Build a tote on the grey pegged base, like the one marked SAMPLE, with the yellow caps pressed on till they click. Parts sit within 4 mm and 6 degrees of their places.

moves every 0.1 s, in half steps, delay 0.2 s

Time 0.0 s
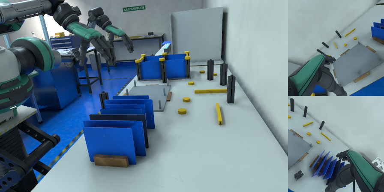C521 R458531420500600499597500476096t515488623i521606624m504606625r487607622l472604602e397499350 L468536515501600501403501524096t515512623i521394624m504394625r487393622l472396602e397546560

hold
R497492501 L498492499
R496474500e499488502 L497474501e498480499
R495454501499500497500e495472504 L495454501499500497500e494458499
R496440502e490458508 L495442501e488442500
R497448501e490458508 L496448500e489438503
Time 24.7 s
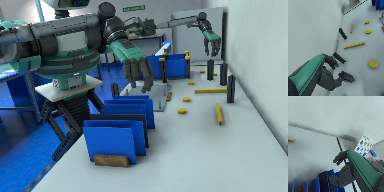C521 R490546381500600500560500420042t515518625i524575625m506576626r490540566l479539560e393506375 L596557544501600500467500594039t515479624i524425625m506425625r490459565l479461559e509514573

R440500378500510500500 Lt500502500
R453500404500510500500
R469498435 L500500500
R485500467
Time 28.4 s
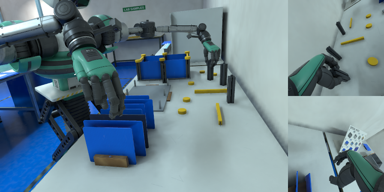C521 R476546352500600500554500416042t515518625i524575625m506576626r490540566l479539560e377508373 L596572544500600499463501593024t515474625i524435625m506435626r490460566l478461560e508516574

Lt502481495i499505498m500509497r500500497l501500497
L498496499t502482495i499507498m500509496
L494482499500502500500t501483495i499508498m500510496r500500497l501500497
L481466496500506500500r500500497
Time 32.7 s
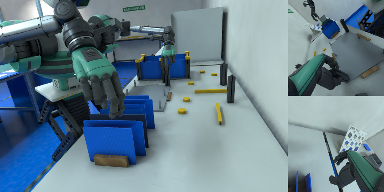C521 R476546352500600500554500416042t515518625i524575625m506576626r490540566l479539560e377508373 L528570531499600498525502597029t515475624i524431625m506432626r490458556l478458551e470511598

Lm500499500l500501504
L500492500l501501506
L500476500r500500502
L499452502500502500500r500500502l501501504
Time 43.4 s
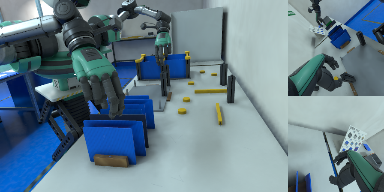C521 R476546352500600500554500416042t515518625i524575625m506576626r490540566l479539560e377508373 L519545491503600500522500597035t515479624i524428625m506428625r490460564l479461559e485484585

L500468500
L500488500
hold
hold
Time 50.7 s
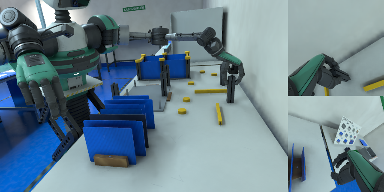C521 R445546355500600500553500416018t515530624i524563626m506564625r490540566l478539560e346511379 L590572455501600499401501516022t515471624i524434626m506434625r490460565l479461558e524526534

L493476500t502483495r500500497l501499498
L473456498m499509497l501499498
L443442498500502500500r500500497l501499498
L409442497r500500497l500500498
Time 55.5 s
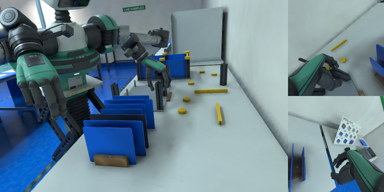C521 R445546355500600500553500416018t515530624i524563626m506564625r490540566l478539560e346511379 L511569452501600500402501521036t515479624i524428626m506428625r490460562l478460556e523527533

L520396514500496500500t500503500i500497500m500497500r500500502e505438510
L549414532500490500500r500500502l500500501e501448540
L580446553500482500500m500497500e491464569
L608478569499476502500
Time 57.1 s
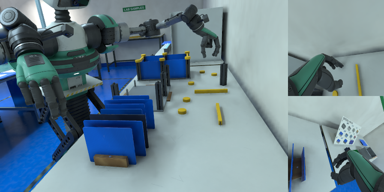C521 R445546355500600500553500416018t515530624i524563626m506564625r490540566l478539560e346511379 L586549502499600499407499464042t515482624i524425626m506425625r490460566l479461560e516515563

L569536544499484497500
L538540523501490498500
L513536505501496498500
L502520497
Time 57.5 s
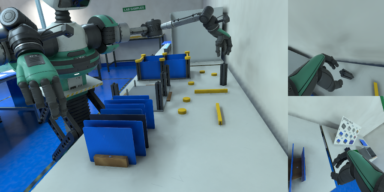C521 R445546355500600500554500416018t515530624i524563626m506564625r490540566l478539560e346511379 L604554515500600498413499451042t515482624i524425626m506424625r490460566l479461560e518516558

hold
hold
hold
L500502500t500499500i500501500m500501500
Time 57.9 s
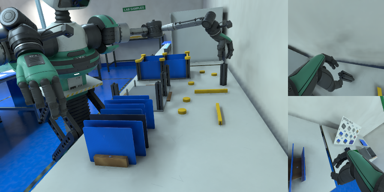C521 R445546355500600500553500416018t515530624i524563626m506564625r490540566l478539560e346511379 L605558515500600498413499451042t515482624i524425626m506425625r490460566l479461560e518517558

L500508500t500497500i500502500
L501516498501500498500t501492499i500504499m500504499r500500498l500500499
L501530498t500498500i500502500m500501500r500500499l500499500
L502540497t500493499i500504499m500504499r500500499l500500499
L502550501t500502500i500500501m500501500r500500501l500500501
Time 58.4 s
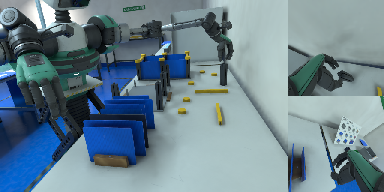C521 R445546355500600500553500416018t515530624i524563626m506564625r490540566l478539560e346511379 L605560515501600499413500451035t515477624i524427625m506427625r490460566l479461559e518518558

L500550500t500502500
L499542502m500499501
L500528500
L500514500i500500499
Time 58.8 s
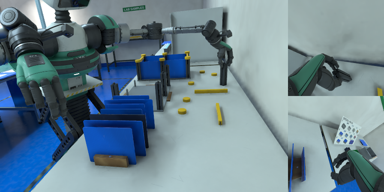C521 R445546355500600500553500416018t515530624i524563626m506564625r490540566l478539560e346511379 L606570514501600499413500451034t515477624i524428626m506428625r490460566l479461560e518520558

hold
hold
hold
L500500500t500498500i500502500m500503499
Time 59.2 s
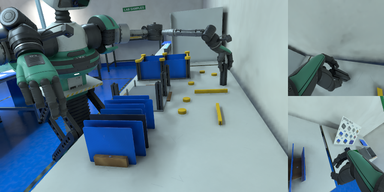C521 R445546355500600500553500416018t515530624i524563626m506564625r490540566l478539560e346511379 L606573514501600499413500451035t515478624i524428625m506428625r490460566l479461560e518520558

Lt500496500i500504500m500506499
Lt500496500m500505500
Lt500496500i500504500m500504500
Lt500497500i500504500m500504500
Lt500497500i500504500m500505500
Lt500496500i500504500
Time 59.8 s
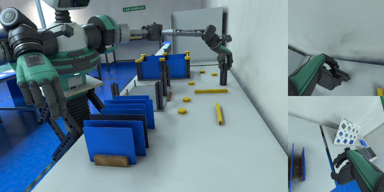C521 R445546355500600500553500416018t515530624i524563626m506564625r490540566l478539560e346511379 L606573514501600499413500451025t515474624i524433625m506434625r490460566l479461560e518520558

Lt500501500i500504500m500499500
Lt500497499i499500500m500502499
Lt500490498i499503499m500505498r500500498l500500498
Lt501483495i499505498m500508497r500500497l501500497
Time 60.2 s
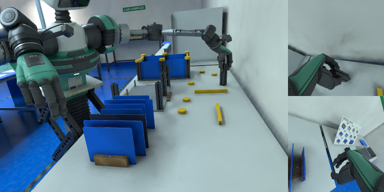C521 R445546355500600500553500416018t515530624i524563626m506564625r490540566l478539560e346511379 L606573514501600499413500451024t515475624i524436625m506435625r490460566l479461560e518520558

Lt501482495i499507498m499508497
L499496502i499508498m499509497r500500497l501499497
L500486500r500500497
L500470500l500500498
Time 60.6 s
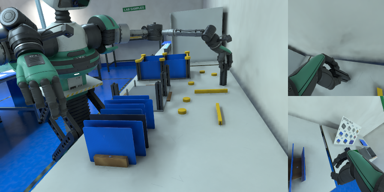C521 R445546355500600500553500416018t515530624i524563626m506564625r490540566l478539560e346511379 L606573514501600499413500451021t515472624i523435625m506436625r490460563l479461557e518520558

L500446500r500500497l500500498
L500426500
L500404500r500499497l500499498e502474497
L500388500
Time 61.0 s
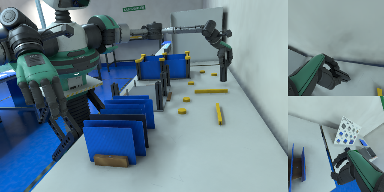C521 R445546355500600500553500416018t515530624i524563626m506564625r490540566l478539560e346511379 L606563514501600499413500451021t515472624i523436625m506436625r490460560l479460554e518519558

L500378500r500499498l500499498
L498382499
L501400498r499499498l500499498
L501424498
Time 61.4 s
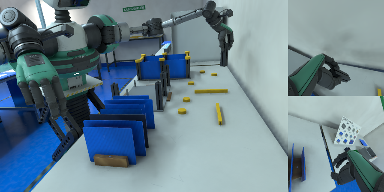C521 R445546355500600500553500415018t515530624i524563626m506564625r490540566l478539560e346511379 L605540514501600499413500451021t515472624i523436625m506436625r490459557l478459552e519513555

L500458500
Lr500498499
hold
L500500500
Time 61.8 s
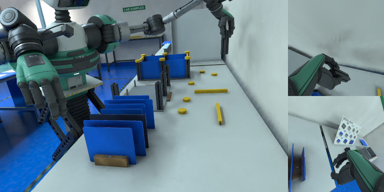C521 R445546355500600500553500416018t515530624i524563626m506564625r490540566l478539560e346511379 L606530514501600499413500451021t515472624i523436625m506436625r490458556l478458551e520510552

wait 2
B500500502
B498498509
B497496520
B495494532
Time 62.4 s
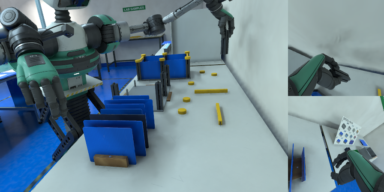C521 R446546356500600500554500416018t515530624i524563626m506564625r490540566l478539560e347511379 L605530516501600499413500450021t515472624i523436625m506436625r490457556l478458551e520510553

B493493543
B491491552
B490490561
B490488568
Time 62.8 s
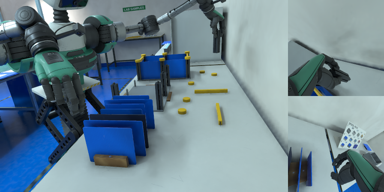C521 R458546361500600500563500423018t515530624i524563626m506564625r490540566l478539560e357511373 L598530538501600499420500441021t515472624i523436625m506436625r490457556l478458551e508510566

B489487575
B488486579
B487485583
R497498501 B486485584
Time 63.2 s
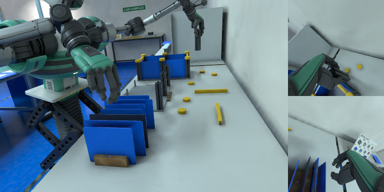C521 R478546374500600500578500437018t515530624i524563626m506564625r490540566l478539560e376511365 L578530576501600499434500425021t515472624i523436625m506436625r490457556l478458551e485511585

B487485585
B487486583
B488486580
Lt500484496 B488486576
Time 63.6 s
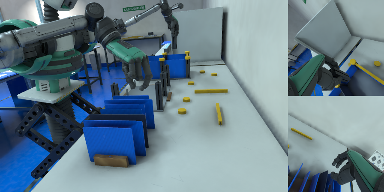C521 R496546394500600500591500458018t515530624i524563626m506564625r490540566l478539560e400511361 L545530615501600499453500412021t515472624i523436625m506436625r490457556l478458551e453510600

B489487570
B490489563
B491491554
B493492545
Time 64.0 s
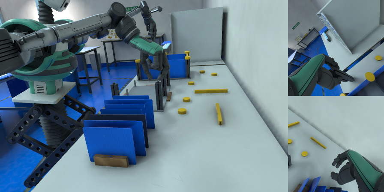C521 R508546414500600500597500477018t515530624i524563626m506564625r490540566l478539560e421511362 L512530640502600500472500404021t515472624i523436625m506436625r490457556l478458551e425511607

B494494535
B496496524
B498498513
hold
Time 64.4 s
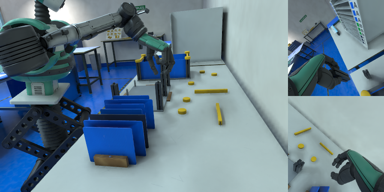C521 R512546425500600500599500487018t515530624i524563626m506564625r490540566l478539560e431511364 L492530650502600500482500402021t515472624i523436625m506436625r490457556l478458551e409511608

hold
hold
hold
hold
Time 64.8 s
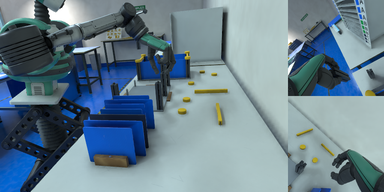C521 R513546426500600500599500488018t515530624i524563626m506564625r490540566l478539560e432511364 L491530651501600500483500401021t515472624i523436625m506436625r490457556l478458551e408511609

L496498479
L494500455
L491500418500502500500
L488498388
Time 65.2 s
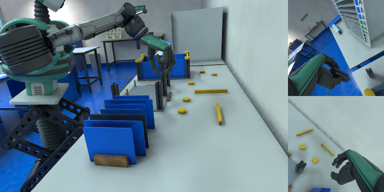C521 R513546426500600500599500488018t515530624i524563626m506564625r490540566l478539560e432511364 L491530647502600500483500401021t515472624i523436625m506436625r490457556l478458551e407511609

L487498366
L486498361499502502500
L484500362e508496498
L487500366497502501500e515482495
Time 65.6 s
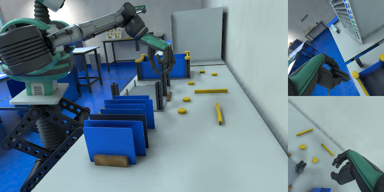C521 R513546426500600500599500488018t515530624i524563626m506564625r490540566l478539560e432511364 L489530622502600501482501402021t515472624i523436625m506436625r490457556l478458551e405512610

L488498365497502501500e520452491
Re500494500 L487496359e524430484
L483498357499502502500e529422475
L484502360e541426466
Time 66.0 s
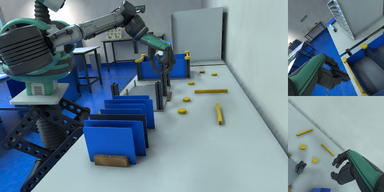C521 R513546426500600500599500488018t515530624i524563626m506564625r490540566l478539560e432511364 L486530594502600500481501402021t515472624i523436625m506436625r490457556l478458551e408504608

L486512363499502502500e546428458
L488530369e548430452
L486556380497502501500e546430443
L487576390497502501500e551448442
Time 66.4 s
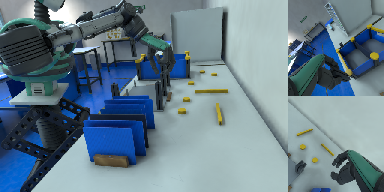C521 R513546426500600500599500488018t515530624i524563626m506564625r490540566l478539560e432511364 L484533566502600500479501402021t515472624i523436625m506436625r490457556l478458551e417490600

L489588402e559476444
L491588413
L494572440
L497550466497502501500
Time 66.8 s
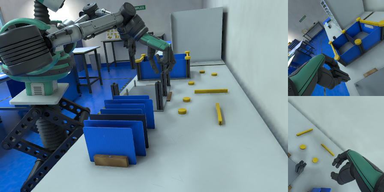C521 R513546426500600500599500488018t515530624i524563626m506564625r490540566l478539560e432511364 L482550546501600500479500402021t514472624i523436625m506436625r490457556l478458551e429484588

L498524487
L498508496
hold
hold
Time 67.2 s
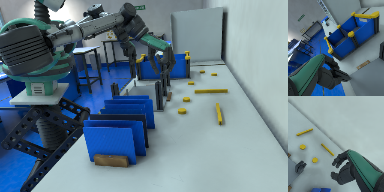C521 R513546426500600500599500488018t515530624i524563626m506564625r490540566l478539560e432511364 L481557541501600499478499402021t514472624i523436625m506436625r490457556l478458551e433486586

L503502502
L504508505
L506514506502502501500
L504520505
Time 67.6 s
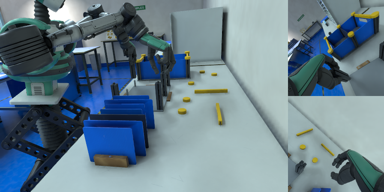C521 R513546426500600500599500488018t515530624i524563626m506564625r490540566l478539560e432511364 L482558541501600499478499403021t514472624i523436625m506436625r490457556l478458551e433486586

L502526504
L501530503
L500534500t502484495
L500538500e511512493
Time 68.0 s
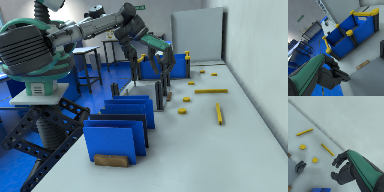C521 R513546426500600500599500488018t515530624i524563626m506564625r490540566l478539560e432511364 L483563542501600500477500403021t514472624i523436625m506436625r490457556l478458551e435489586

L500536500e511506490
L498528499e508508495
L498516499
hold
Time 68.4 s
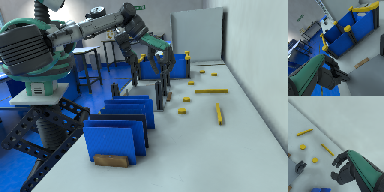C521 R513546426500600500599500488018t515530624i524563626m506564625r490540566l478539560e432511364 L483570542500600500477500403021t515472624i523436625m506436625r490457556l478458551e437491584

hold
hold
L500496500t501492498i500504499m500505498
Lt500499500i500501500m500501500
L500494500t500501500i500499500m500499500
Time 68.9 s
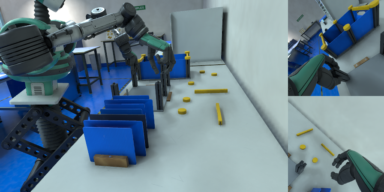C521 R513546426500600500599500488018t515530624i524563626m506564625r490540566l478539560e432511364 L482571542501600500477500403021t515472624i523436625m506436625r490457556l478458551e437491585

Lt500501500i500498500m500498500
Lt500501500i500497500m500497500
Lt500502500i500497500m500497500
Lt500505500i500494500m500494500r500502504l500501503
